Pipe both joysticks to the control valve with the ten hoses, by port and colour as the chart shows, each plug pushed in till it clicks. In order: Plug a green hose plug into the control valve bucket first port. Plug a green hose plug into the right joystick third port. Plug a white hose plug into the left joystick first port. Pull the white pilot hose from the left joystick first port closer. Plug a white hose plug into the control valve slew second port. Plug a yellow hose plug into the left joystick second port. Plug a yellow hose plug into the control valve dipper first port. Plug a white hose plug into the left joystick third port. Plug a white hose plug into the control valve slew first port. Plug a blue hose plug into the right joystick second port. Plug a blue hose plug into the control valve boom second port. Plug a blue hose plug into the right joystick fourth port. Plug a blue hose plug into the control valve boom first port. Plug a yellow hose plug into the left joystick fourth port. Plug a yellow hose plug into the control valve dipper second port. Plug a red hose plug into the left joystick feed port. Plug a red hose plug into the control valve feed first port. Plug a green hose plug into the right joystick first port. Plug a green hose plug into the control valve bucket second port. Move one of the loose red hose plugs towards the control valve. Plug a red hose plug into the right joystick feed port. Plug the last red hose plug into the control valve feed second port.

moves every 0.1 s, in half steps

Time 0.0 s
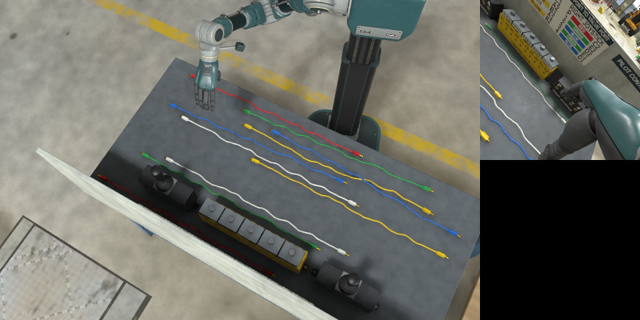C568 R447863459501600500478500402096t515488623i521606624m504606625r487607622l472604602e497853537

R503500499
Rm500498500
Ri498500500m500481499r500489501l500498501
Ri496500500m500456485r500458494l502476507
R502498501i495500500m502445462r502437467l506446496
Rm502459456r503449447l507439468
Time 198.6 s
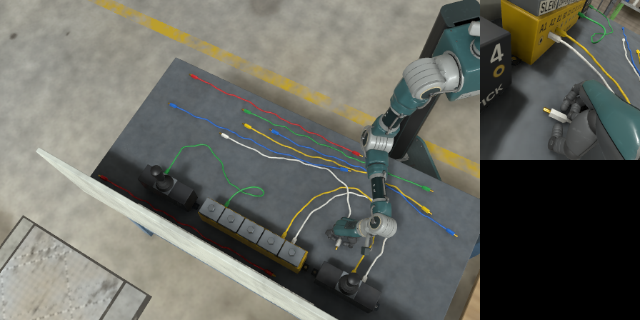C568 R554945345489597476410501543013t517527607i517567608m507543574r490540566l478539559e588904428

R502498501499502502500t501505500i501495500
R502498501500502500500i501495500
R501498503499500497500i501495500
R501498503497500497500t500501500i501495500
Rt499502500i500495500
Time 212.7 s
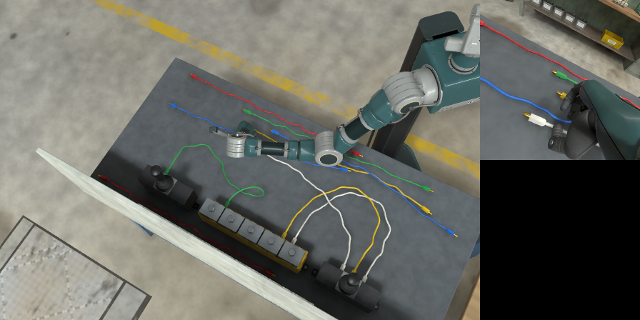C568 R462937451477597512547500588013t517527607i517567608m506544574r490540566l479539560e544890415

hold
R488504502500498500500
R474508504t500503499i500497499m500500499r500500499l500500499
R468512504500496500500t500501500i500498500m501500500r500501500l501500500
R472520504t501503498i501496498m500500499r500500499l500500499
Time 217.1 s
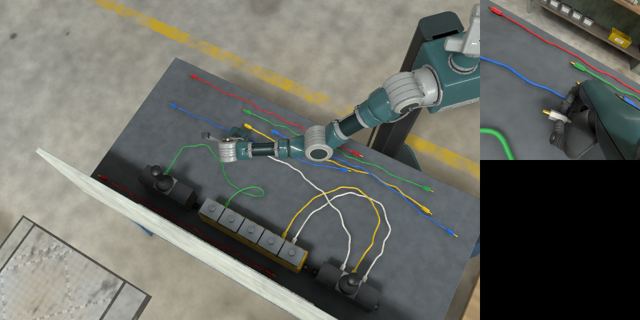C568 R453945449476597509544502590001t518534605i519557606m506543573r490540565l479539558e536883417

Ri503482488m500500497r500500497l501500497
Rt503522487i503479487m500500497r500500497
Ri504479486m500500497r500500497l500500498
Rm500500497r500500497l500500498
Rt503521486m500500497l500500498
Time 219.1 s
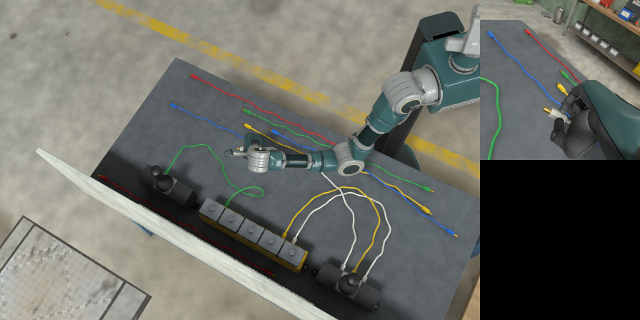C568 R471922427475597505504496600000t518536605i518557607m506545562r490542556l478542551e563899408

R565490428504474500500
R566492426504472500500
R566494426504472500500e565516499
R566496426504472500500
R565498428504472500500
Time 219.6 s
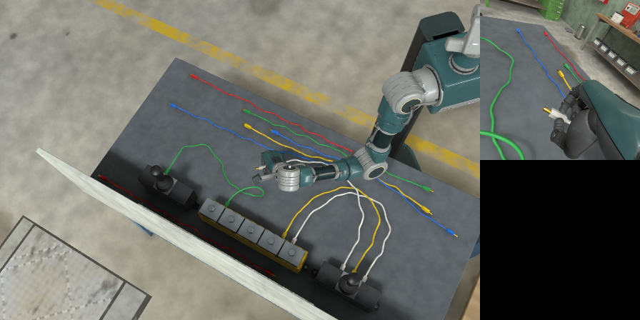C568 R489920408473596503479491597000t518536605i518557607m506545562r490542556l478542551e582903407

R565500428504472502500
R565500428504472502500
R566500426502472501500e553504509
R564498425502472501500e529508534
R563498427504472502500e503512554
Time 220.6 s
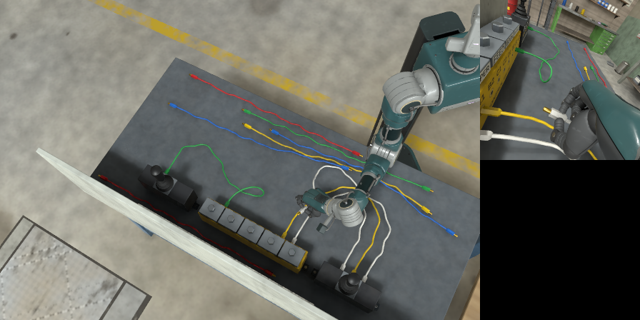C568 R523920368470595496434483573000t518536605i518557607m506545562r490542556l478542551e595907418

R542526426501470503500e493500501
R523536440501470503500e479502509
R508538456501472503500e477502514
R498534473501476503500
R496524483502480501500t502520487i505478484r500501500
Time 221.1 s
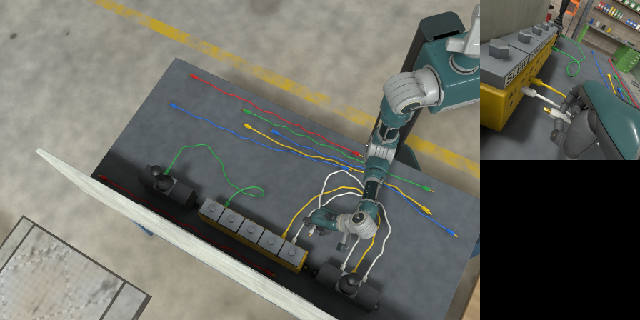C568 R529928353470595490419480556000t518536605i518557607m506545562r490542556l478542551e592907421

R498512495
R500502500500496500500
hold
hold
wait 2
R498500504
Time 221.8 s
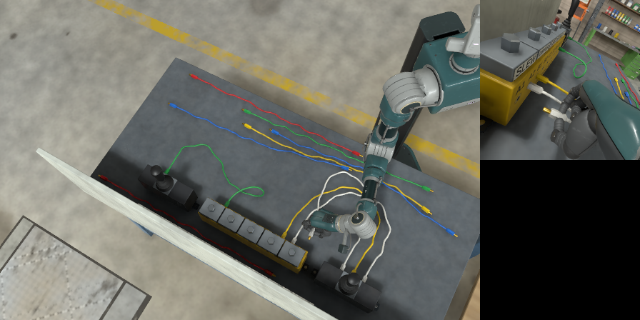C568 R528931352470595489416479549000t518536605i519557607m506545562r490543556l478542551e591907422

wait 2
R501498503
hold
R500498500
R493500491501502498500
R487502479502504496500
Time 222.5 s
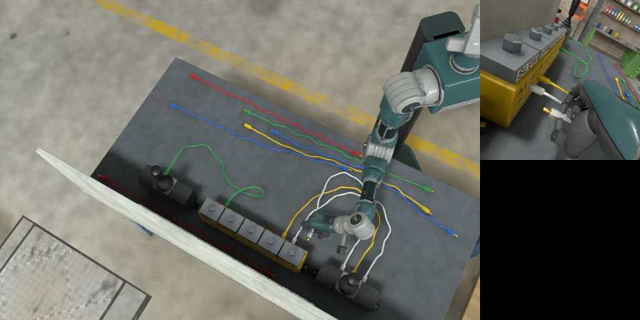C568 R527931350471595489416480550000t518536605i519557607m506545562r490543556l478542551e591907421

R482504471
R481506468
R483502473
R489498480
R491498485
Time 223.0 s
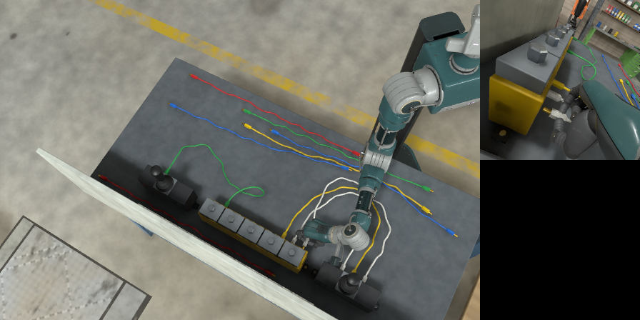C568 R523932343472595490416480551000t518536605i519557607m506545562r490543556l478542551e587905412

R494498489
R495498491
R495498491
hold
hold
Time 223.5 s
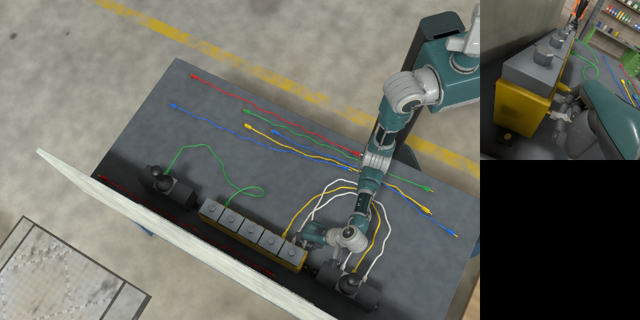C568 R521933341472595490416480551000t516536605i519557607m506545562r490543556l478542551e586905410

hold
R502496496
hold
R500496494500504500500
R498496488500510500500
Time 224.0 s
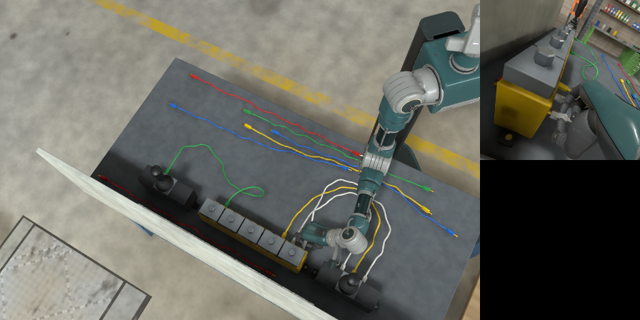C568 R521933341472595491417480553000t516536605i519557607m506545562r490543556l478542551e586905409

R495494485500512500500
R495496485500514500500
R495496485500514500500
R496494483500512500500
R496494483503510499500
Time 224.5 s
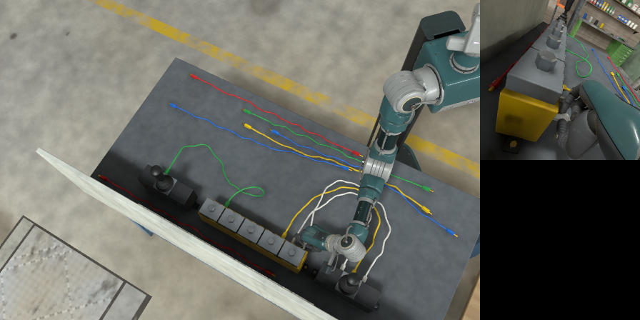C568 R521932339471596495425480563000t513537605i519557607m506545562r490543556l478542551e586902402

R496494483503508497500
hold
hold
R497496488500496500500
R494496489500492500500
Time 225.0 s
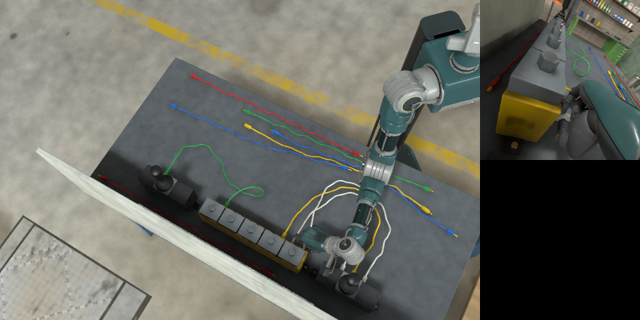C568 R520932339473596497425481564000t512537605i519557607m506545562r490543556l478542551e586901399

R494496489499490502500
R494496489499492502500
R494496489t508520487i505479485
R494496489500496500500
hold
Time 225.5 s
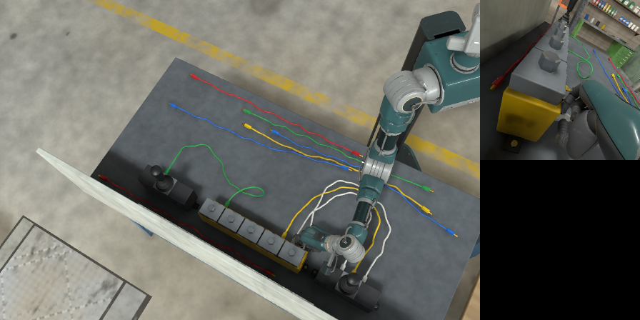C568 R520932339473596496423481560000t512537604i518557607m506545562r490543556l478542551e586902401

hold
R497500488493502506500
R498504488488506508500
R502502486494510504500
R504496484503514499500
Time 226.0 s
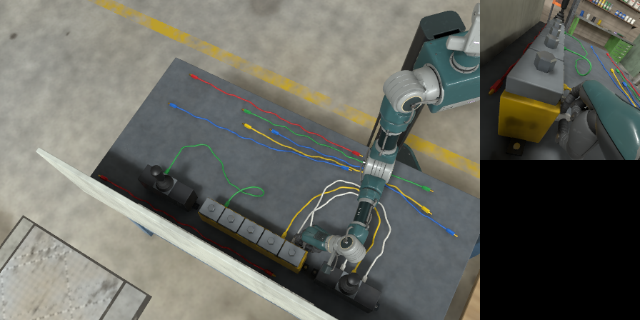C568 R520933339469595494427481566000t512538604i518558607m506545562r490543556l478542551e587902401

R502490486509510493500
R498488488513500490500
R493490491512488492500
R490490493506480496500
R492490494503484499500
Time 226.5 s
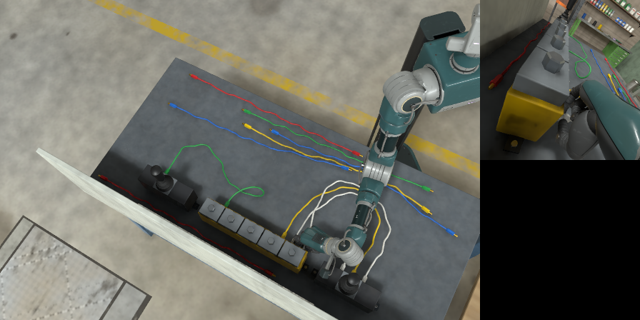C568 R520932339475597500423480560000t512537605i518557607m506545562r490543556l478542551e585901398

hold
hold
R501496498491490507500
R507500505485484511500e504518552
R509500510488482508500
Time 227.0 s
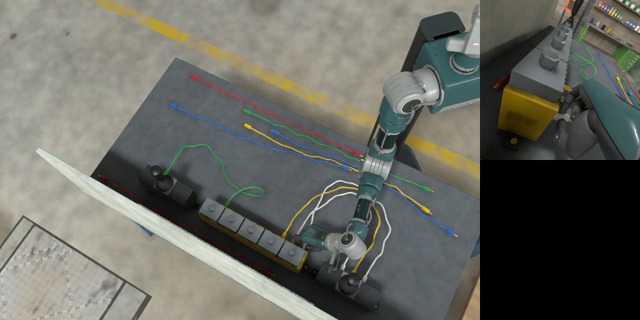C568 R520932339472596493420480556000t514537605i518557607m506545562r490543556l478542551e586903405

R509498510497484501500
hold
hold
hold
R503496503
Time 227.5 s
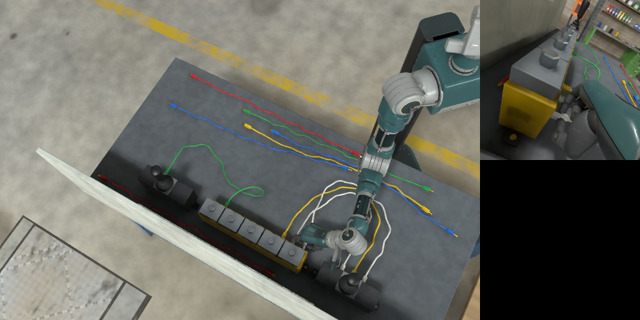C568 R521933339472595490416480551000t516537605i518557607m506545562r490543556l478542551e586905409

hold
hold
hold
R502498505t502513493i503486492
Rt500502499i500497499
Rt500499500i500501500
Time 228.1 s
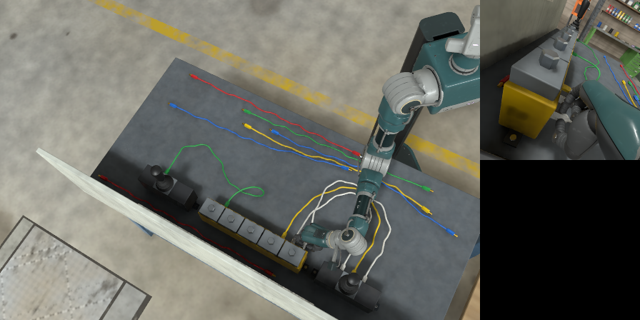C568 R521932339472595490416480551001t516535606i518558608m506545562r490543556l478542551e586904409

Rt500499500
Rt500499499i500501499
Rt500498500i500502499
Rt500498499
hold
R504498506497498501500m500500501
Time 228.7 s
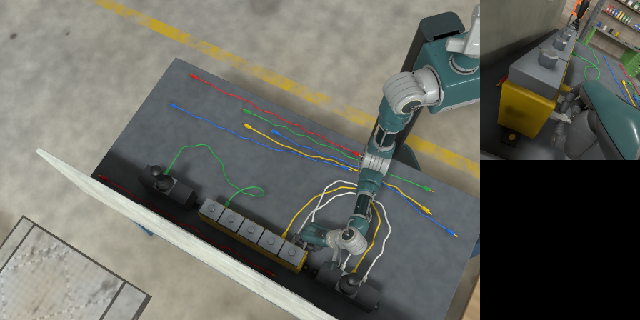C568 R521932340472595490416480551006t516532605i518561607m506545562r490543556l478542551e586905409

R513498516495496502500t501500501m500499505r500498503l500499501
R518498525494496504500i500501501m500498507r500498506l501498505
R516500524t501500501m500498507r500499505l500498504
R512504518m500500506r500500503
R506504511m500500505r500500502l501498503
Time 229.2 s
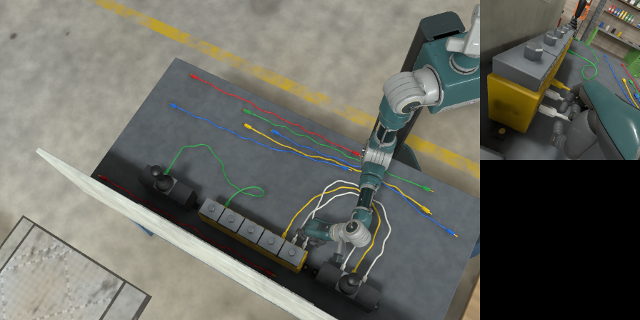C568 R524933344470595487415480550006t517532606i518562608m506543571r490541561l478540555e588906416

Rr500500502
Rr500500502
Rr500500502l500500501
Rr500500502l500501501
Rr500500502
Rl500501501
hold
R502500501l500500501
hold
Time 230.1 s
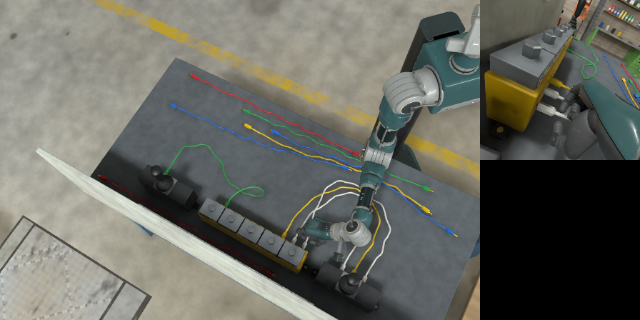C568 R524933345470595487415480550006t517532606i518562608m506543574r490541566l479539559e589906416

hold
Rt501501500i500498500
Rt500505500i500495500
Rt500505500i500495500
Ri500495500
Ri501494500
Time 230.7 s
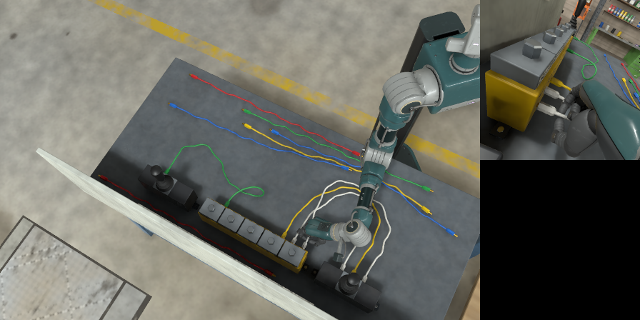C568 R524933345470595487415480550000t517537606i518558609m506543574r490541566l478539559e589906416

Ri501494499
Rt500501500i501494499
Rt500503500i501494498
Ri500498499
Rt500502498i500496497
Rt502512493i503487491m500500498r500500498l500501498
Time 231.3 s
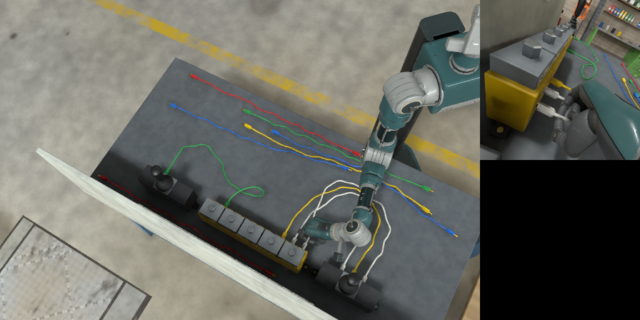C568 R524933345470595487415480550000t517537607i518555609m506543574r490541566l478539559e589906416

Rt503520486i505479484m500500497r500500497l501500497
Rt504524483i506476481m500500497l501501497
Rm500500497r500500497l501501497
Rm500500497r500500497
Rm500500497l500500498
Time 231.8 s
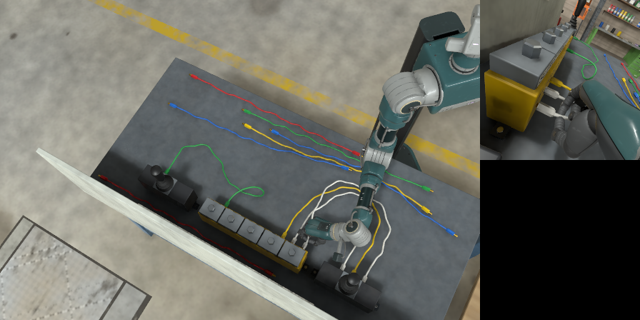C568 R524933345470595487416481550000t518538605i519553608m507543568r490541561l479540555e589906416

Rm500500497r500500497l500500498
Rm500500497l500500498
Rm500500497r500501497l500501498
Rm500500497l500501498
Rm500501498r500501498
Rm500501498l500501499
Rm500501499r499501499
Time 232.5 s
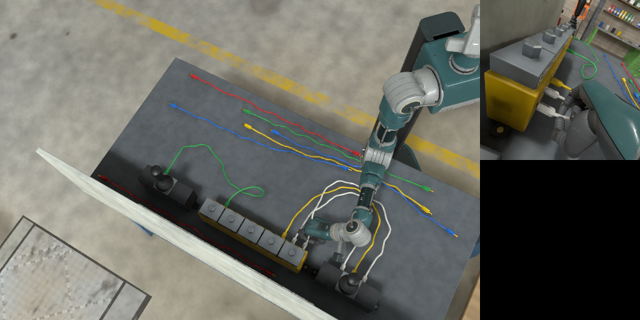C568 R524933345470595487416481550000t518538605i519553608m507545563r490542557l478542551e589906416

hold
R502494501500498500500
R503492499r500501499
R501492498
R500492496
R499492493
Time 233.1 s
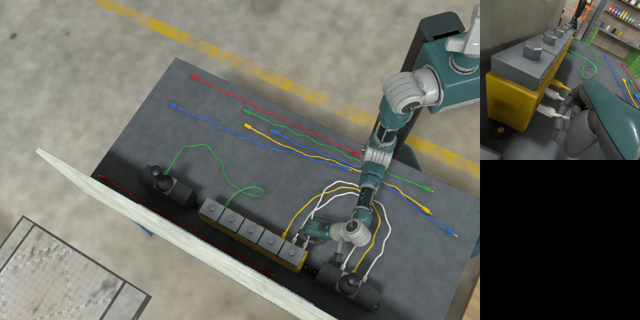C568 R524933344471595487415481549000t518538606i519553608m507545563r490543556l478542551e589906416

R496494490
R493494486
R492494484
hold
hold
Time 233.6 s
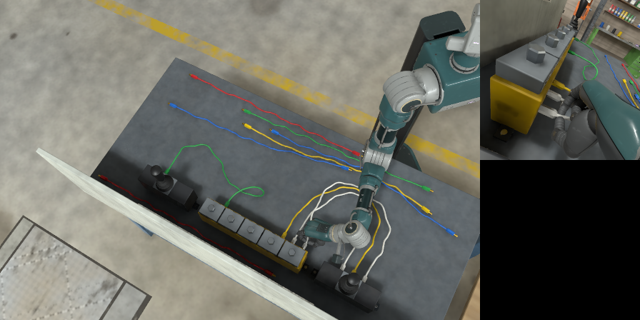C568 R523932343471595487415481549000t518538605i519554608m507545563r490543556l478542551e588906414

R496496490
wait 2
R499496493t502518488i504482486m500500502r500499501l500499501
R503496499t501504496i501497495m500499506r500498504l501499504
R504496502t500492500i499510499m500498506r500498508l500499505
R504498502502500501500t500488502i499513500m499499509r500499505l501498507
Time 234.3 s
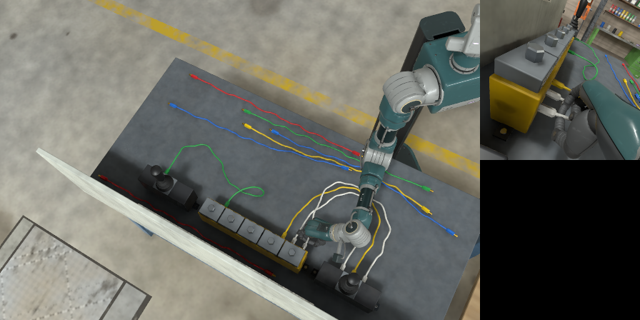C568 R524932343471595486415481549000t517537604i519556607m507543568r490541560l478541554e588906415

R505498504t500487504i498513501
R505500509t500494501i499506501m500501504r500500502
R504498510t500499499i500501500
R503496508r500500502l500500501
R505488509i500499500r500500502
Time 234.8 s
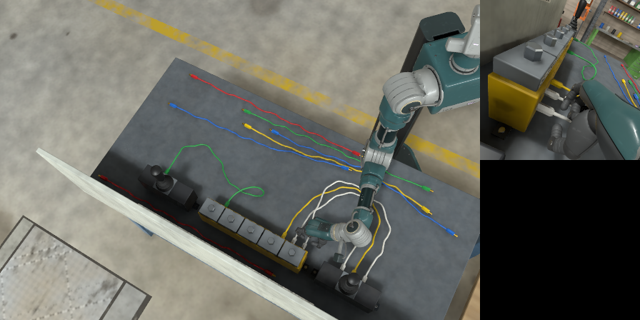C568 R524932344470595487415480549014t518527606i518568608m506544574r490541564l479539559e589906415

R507480514
R509466525
R508456538
R504456558500508500500e498504530
R499462575498516499500e501504533
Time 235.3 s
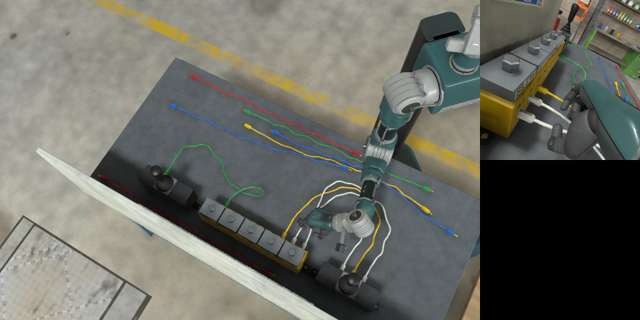C568 R526923352470595488416480551014t518527606i517567608m506544574r490541566l478539560e590907420

R492474586497526497500e507502529
R489488589497532497500e510500522
R487496588499536497500e511500520
R485500587497536497500e510502517
R484500589497536497500e505502519
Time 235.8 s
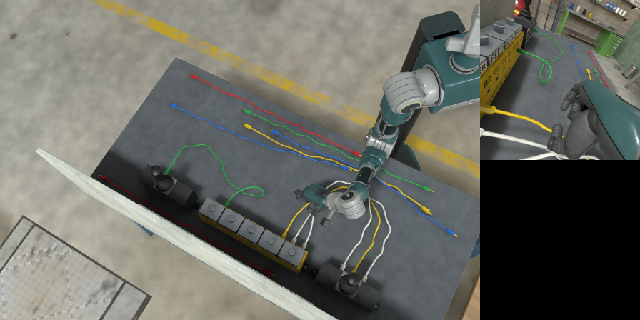C568 R522920375470595493433484573014t518527606i517567608m506544574r490541566l478539560e593907427

R486500590497536497500e494500526
R486498590496536498500e484498532
R484498589496536498500e485498531
R484500589496536498500e497498518
R485500587496536498500e509500504
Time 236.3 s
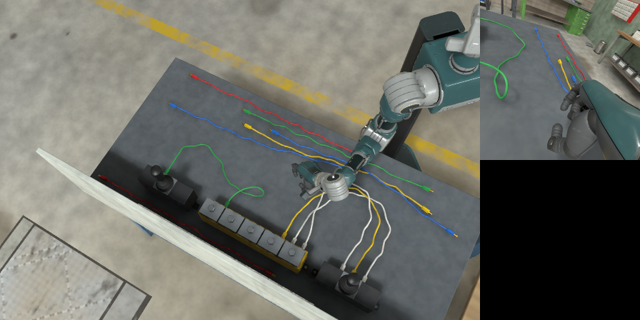C568 R517920399471596499460489591014t518527606i517567608m506544574r490541566l478539560e591907435

R485500587496536498500e514500493
R485498587496536498500e509500489
R485500587498536499500e505500489
R485500587498536499500e498502488
R485500587496536500500e492502488
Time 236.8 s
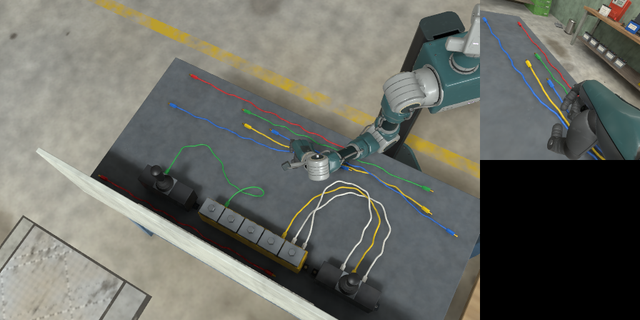C568 R512920422474596505492492599014t518527606i517567608m506544574r490541566l478539560e594907433

R485500587496536500500e489502480
R484502589497536501500e488500456
R483504586497536501500e483498437
R485520581497536501500e479496432
R489538573497536501500e475492435
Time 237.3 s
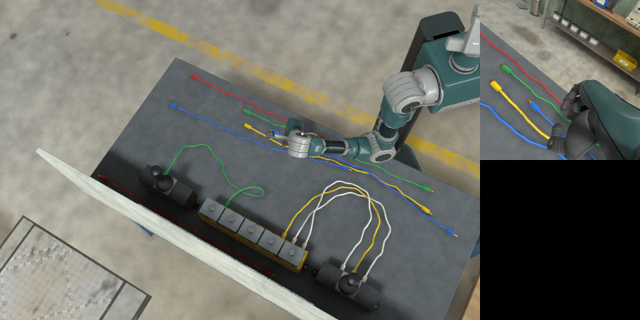C568 R508922445476597509525497597014t518527606i517567608m506544574r490541566l478539560e590907421

R492552555497536501500e472488432
R495560533497534503500e468484428
R496554514498530504500e468482432
R498538504499526502500e469482444
R500520500499516502500e477486467
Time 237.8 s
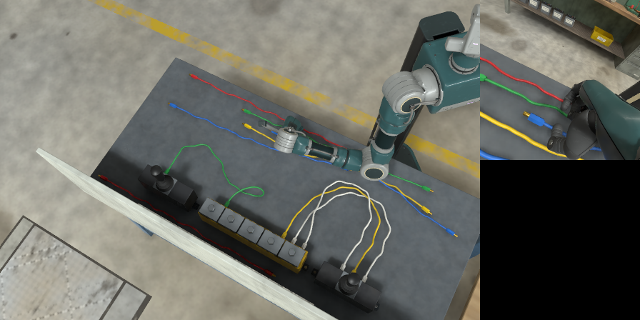C568 R506935454478597513550500587014t518527606i517567608m506544574r490541566l478539560e583903404

hold
hold
R488502503t500501500i500498500e479494489
R474506506i500498499e465488481
R468516508t500508498i501492497m500500498r500500498l501500498e461490490
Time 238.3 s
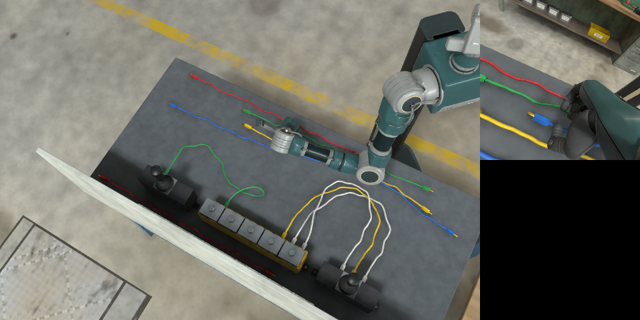C568 R503937454478597514554500584013t518527606i517566608m506544574r490541566l478539560e579901401

R470524509t499501500i500498500m499500500r500499500l501500500
R482528507500498500500t500507498i501494498m500500498r500500499l500500498
R492524503t500498502i499503502m500500501r500500501l500500501
R500514500t500498501r500500501
Rm500500502
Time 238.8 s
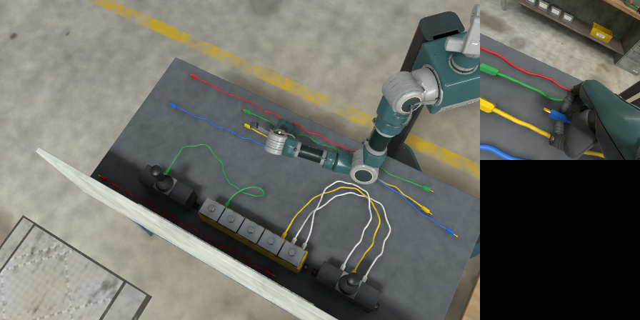C568 R499944456478597514553500585008t517531606i518563608m506544573r490540565l479539559e575901402

Ri500501500
hold
R502500501
R502502501
R504506502
R504506502
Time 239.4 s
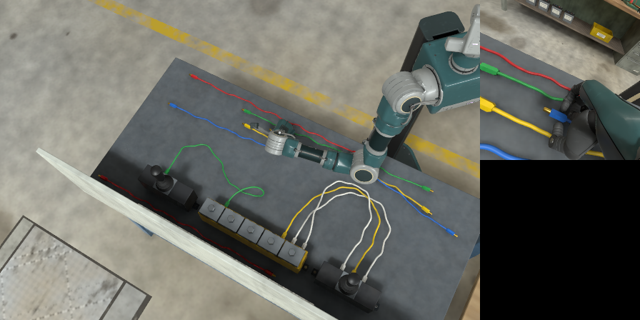C568 R499944456478597514553500585010t517529606i518564608m506544574r490540566l479539560e575901402

R502508501
R502498501
hold
hold
hold
R502500501
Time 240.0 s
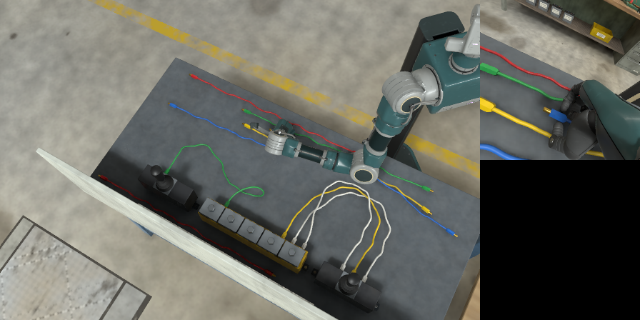C568 R499944456478597513553500585010t517529606i518565608m506544574r490540566l479539560e575901402

hold
Rt500505500i500495500
hold
Ri500495500
R502502501497500501500i501495500
Rt500502500i501495500
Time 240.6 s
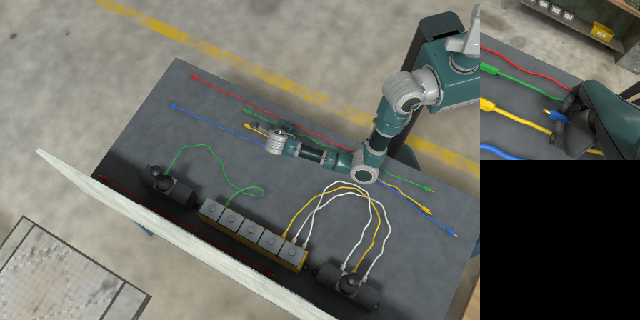C568 R499944456477597512553501585003t518533607i518559608m506544574r490540566l479539560e575901402

Rt500502498i501496498
R502500501499500502500t500503498i500495498m500500498r500500499l500500499
Rt500504498r500500498l500501498
Rm500500498
Ri501496498
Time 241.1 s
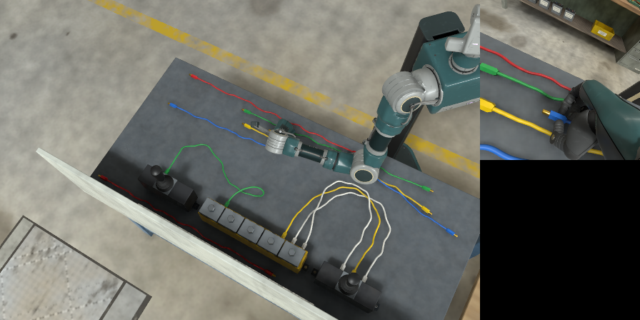C568 R499944456477596512553502585002t518533606i518558608m506544572r490540564l478540558e576901402

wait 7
Rt500502499i500498499
Rt500499500i500499500
Ri500501500
Rt500498500i500502500
Rt500498500i500503500
Rt500497501i500503500
